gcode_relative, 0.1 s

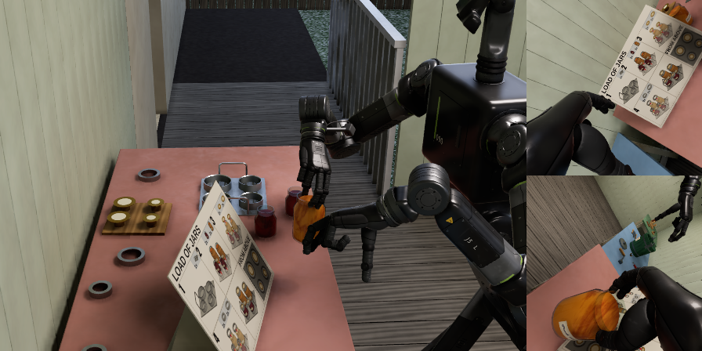R 384 -59 237, 30 11 -95, -5 99 10, 58, tips 16 11 125, 24 84 126, 6 83 125, -10 43 56, -22 42 51. L 452 359 331, 33 9 -94, -70 69 -18, 96, tips 15 12 123, 23 -106 124, 6 -106 125, -10 -40 66, -21 -39 60. Base. Camera 814 1364 1026, -19 -88 -44, -98 21 1

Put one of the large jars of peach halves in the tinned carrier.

T1 G91 G1 X0.0 Y0.0 Z0.0 A0.0 B0.0 C0.0 S42.7
M100 (base) 9.9 -24.9 -0.5
